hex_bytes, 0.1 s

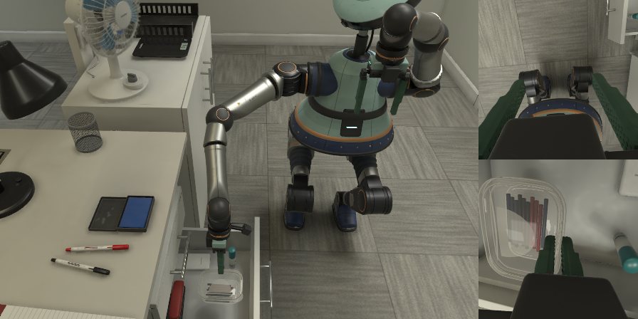R -63 1070 704, 0 98 -21, 4 21 98, 7. L 342 554 826, 0 100 0, -100 0 4, 80. Camera 1514, 0 66 75, 100 1 0

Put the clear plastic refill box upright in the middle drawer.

80D8308F7800800800FFF800800800800800800000
